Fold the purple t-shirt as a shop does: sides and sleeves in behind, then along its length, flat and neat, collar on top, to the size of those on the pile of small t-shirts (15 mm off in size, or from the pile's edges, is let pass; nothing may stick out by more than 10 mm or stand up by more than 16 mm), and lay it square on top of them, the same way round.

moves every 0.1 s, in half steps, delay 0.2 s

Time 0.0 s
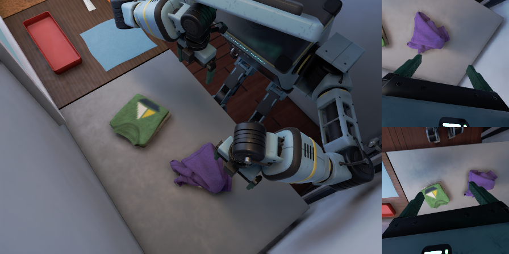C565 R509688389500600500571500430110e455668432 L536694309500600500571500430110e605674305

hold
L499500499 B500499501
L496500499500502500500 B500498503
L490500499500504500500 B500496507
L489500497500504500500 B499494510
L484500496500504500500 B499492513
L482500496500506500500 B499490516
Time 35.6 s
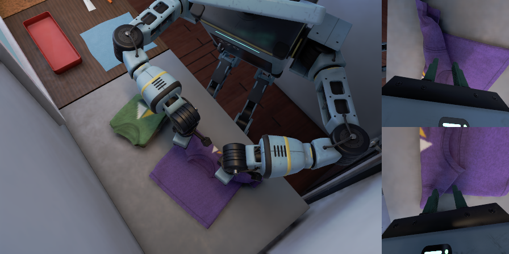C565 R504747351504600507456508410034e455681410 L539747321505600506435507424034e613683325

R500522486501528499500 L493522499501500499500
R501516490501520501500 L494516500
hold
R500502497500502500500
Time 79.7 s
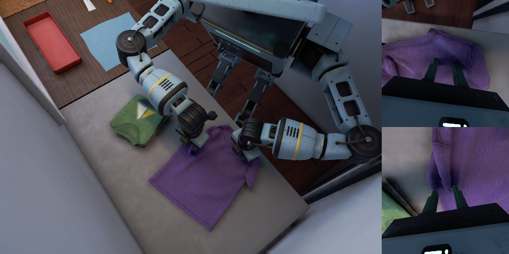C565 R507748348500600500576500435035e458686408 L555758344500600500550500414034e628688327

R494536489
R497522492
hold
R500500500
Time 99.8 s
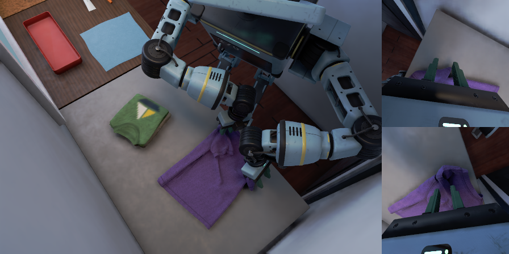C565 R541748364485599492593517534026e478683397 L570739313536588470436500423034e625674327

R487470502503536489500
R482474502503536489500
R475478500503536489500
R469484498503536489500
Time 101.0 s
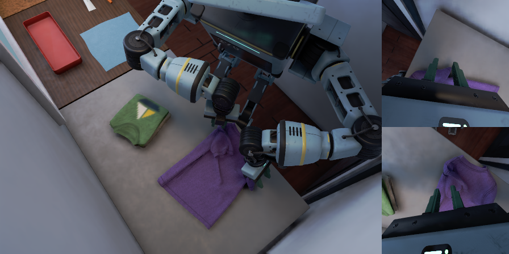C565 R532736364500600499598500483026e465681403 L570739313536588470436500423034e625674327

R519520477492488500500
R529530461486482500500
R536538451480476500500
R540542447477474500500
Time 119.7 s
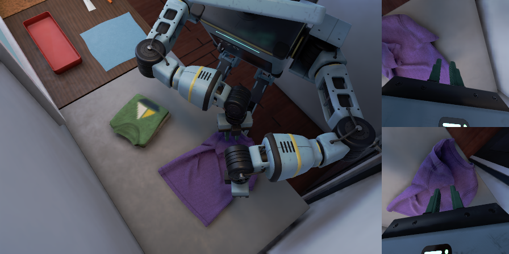C565 R544740353505599487600496507024e474685399 L546729304519598490497491400020e611674326

R478488523510516501500 L455496492503468514500
R478492526510518501500 L453496494503468514500
R476494527511516503500 L455496495503468514500
R479496522509512503500e489488506 L463498495503474511500
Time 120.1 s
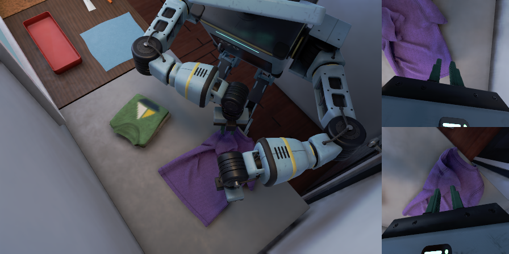C565 R539737358502600494600498494024e471683400 L536728303509600497522495403020e605674326

R485498516506510503500 L473500496502482510500
L486500497500490506500
hold
R500500500
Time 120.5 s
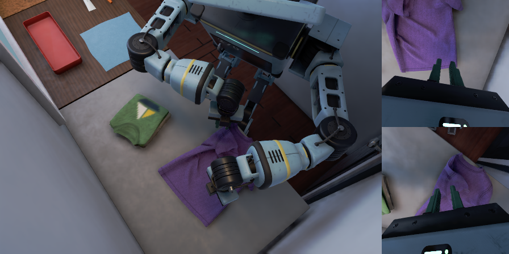C565 R535736363500600499599500484024e468681402 L528727302501600500541500409020e601676326

hold
L497500500500500500504
R503504500500502500500 L485500507501498501500
R504508501500504500500 L468504513501496504500
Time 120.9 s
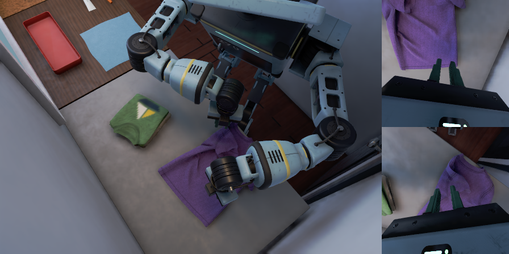C565 R535736363499600500599501483024e468681402 L528727301500600500543500410020e600676326

R507512504501508499500 L448508522500494506500
R507516504501510499500 L435512526500490506500
R507520504500510500500 L430516529500490508500e453506511
R507522504500510500500 L431518531500490508500e452506512
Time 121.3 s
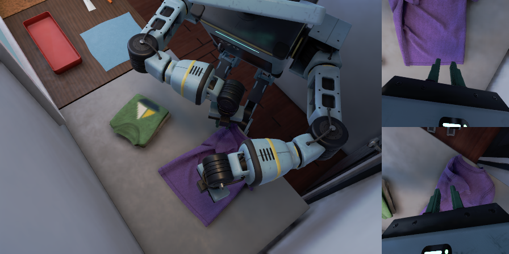C565 R536738364500600500598500479024e468682402 L519728305497600501546502411024e596677327

R507524504500510500500 L435520532500490508500e455510512
R506524503499510499500 L435524532500490508500
R504526501499510499500 L440528531500490508500
R503526500500508500500 L441526532500490508500
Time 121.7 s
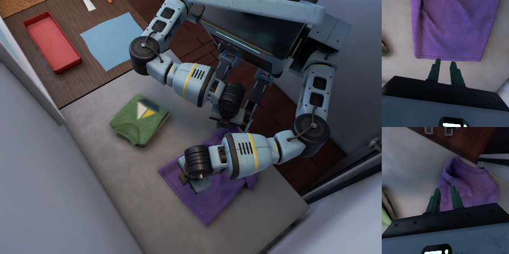C565 R537743365500600500596500472024e469685401 L505732312491600501553505415024e585678330

R503528500500506500500 L445530533502492507500
R500528500 L447534535500494506500
R500532500 L448540533500496506500e461518520
R500534500 L452544532500496506500
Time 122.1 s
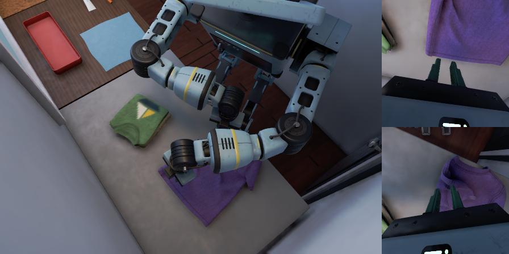C565 R538749365500600500594500467024e469688401 L492739318486599501558509419024e576683333

R500528500 L462538525
R500520500 L473528519499498501500
R500510500 L487514510499498501500
hold
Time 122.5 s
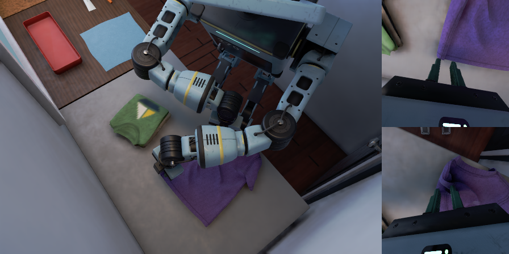C565 R538755365500600500594500467024e470691401 L483747325483599500560510420024e568687338

R500500500 L501500499
hold
hold
R500502500
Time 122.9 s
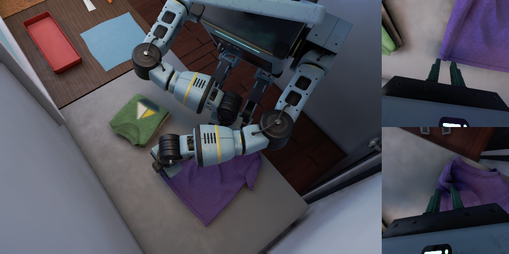C565 R538756365500600500594500467024e470692401 L482748325483598499560510421024e567688338

hold
R500504500
R500504500
R500504500
hold
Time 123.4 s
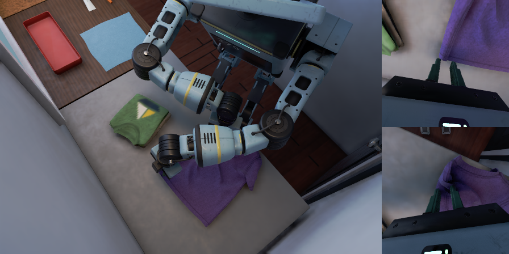C565 R538756365500600500594500467024e470693401 L482748325483598499560510421024e567688338

R500502500
R500504500
hold
R500504500
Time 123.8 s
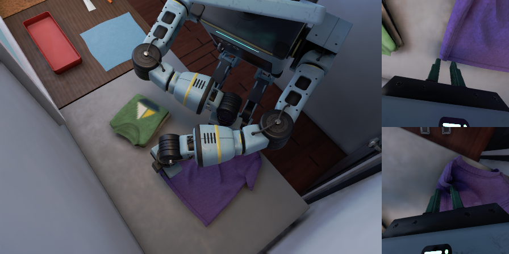C565 R538757365500600500594500467024e470693401 L482748325483598499560510421024e567688338

hold
hold
hold
L500512500
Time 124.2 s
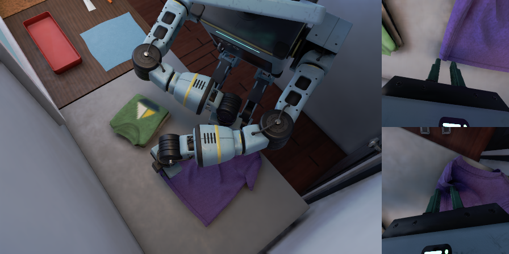C565 R538758365500600500594500467024e470693401 L482748325483599499560510421024e567688338

R500502500 L501522501
L501528501
R500502500 L503526500
R500502500 L503526500
R500504500 L503524500
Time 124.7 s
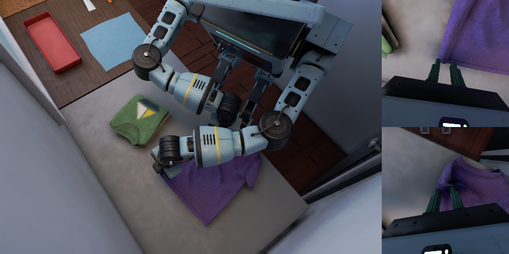C565 R538758365500600500594500467024e470693401 L482751326483599500560510421024e567691339

L500516500
hold
hold
hold
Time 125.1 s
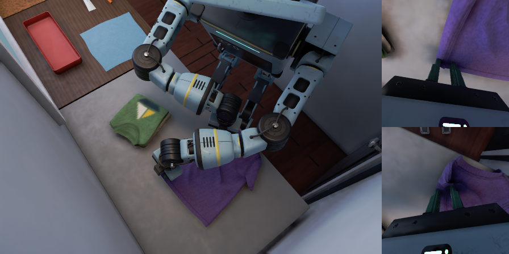C565 R538758365500600500594500467024e470694401 L482757325483599500560510421024e567693339

hold
R500502500
hold
R500504500
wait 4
L500502500501500501496
hold
L500502500500500500496
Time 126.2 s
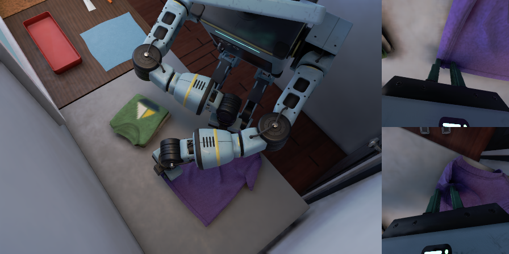C565 R538759365500600500594499467024e470694401 L482757325483598499560510421024e567693339

hold
L500500500500500500496
hold
L500500500500500500496
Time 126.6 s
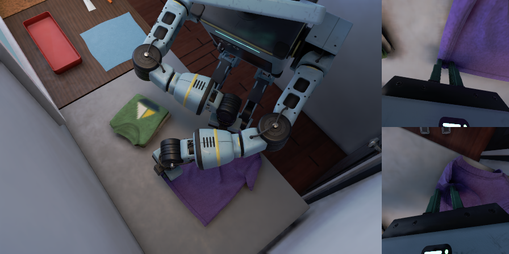C565 R538759365500600500594499467024e470694401 L482757326482598500560510421018e567693339

hold
L500502500500500500497
hold
L500502500500500500497
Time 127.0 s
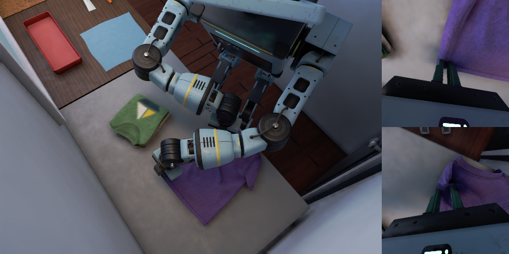C565 R538759365500600500594499467024e470694401 L482757326482598500560510421006e567693339

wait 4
L501502499500500500506
hold
hold
hold
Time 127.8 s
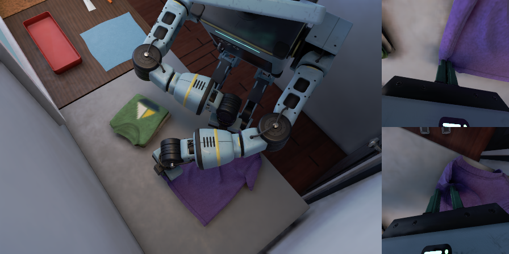C565 R538759365500600500594499467024e470694401 L482757326482598500560511421002e567693339

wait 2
L499498499
L499494499
L497490497
L496486496
L496486496
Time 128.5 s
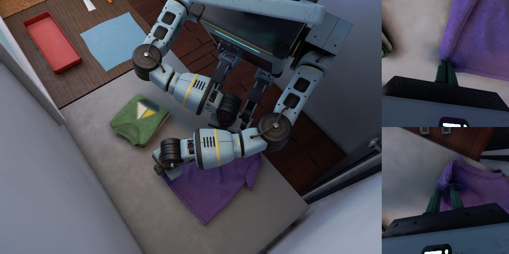C565 R538759365500600500594499467024e470694401 L482756325482598500560511421002e567693339

L496488493499498499500
L494490492499496499500
L493492490496494499500
L493494487494492500500
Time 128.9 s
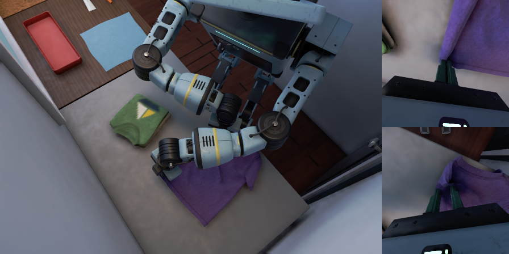C565 R538759365500600500594500467024e470694401 L481753324483599499561510421002e566692339

L494494486494492500500e490488504
L496496487496494499500
L497498489496496499500
hold
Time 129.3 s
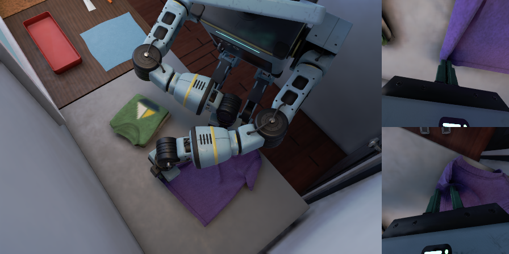C565 R538759365500600500594500467024e470694401 L480752322484599495565507424002e564690340

L499500499
hold
hold
hold
L503500494500498500500
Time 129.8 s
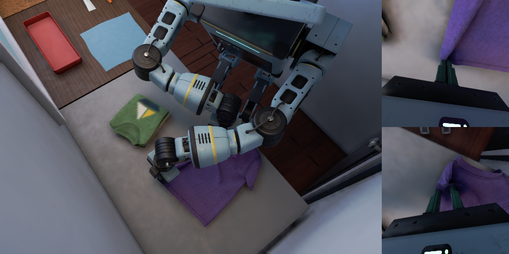C565 R538759365500600500594500467024e470694401 L479752321484598493566505425002e563690341

L506498491499498499500
L508494486497498497500
L511494483494498497500
L514496480494496497500
L514498483496496496500
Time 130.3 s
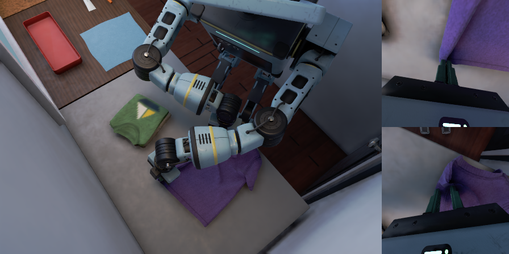C565 R538759365500600500594500467024e470694401 L480751319485599492567504426002e563689341

L512498484
L512500484500498500500
L512504484501496501500
L513508487503496503500
